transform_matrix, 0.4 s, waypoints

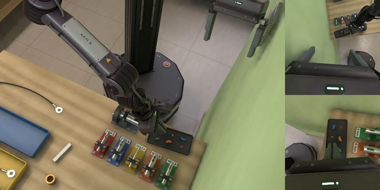R 580 -183 38, 26 46 -85, 87 -49 0, 4. L 536 -28 377, 38 -21 -90, -82 -53 -22, 110. Camera 901 -423 914, -46 22 -86, 33 94 6
right matrix: 0.413 0.874 0.256 0.580 0.743 -0.486 0.461 -0.183 0.527 0.000 -0.850 0.038; gripper: 0.004
left matrix: 0.432 -0.818 0.379 0.536 -0.823 -0.530 -0.206 -0.028 0.370 -0.223 -0.902 0.377; gripper: 0.110

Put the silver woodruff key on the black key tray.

right matrix: 0.482 0.823 0.301 0.580 0.699 -0.568 0.434 -0.183 0.528 0.001 -0.849 0.021; gripper: 0.000
left matrix: 0.431 -0.818 0.381 0.535 -0.822 -0.530 -0.207 -0.029 0.371 -0.224 -0.901 0.377
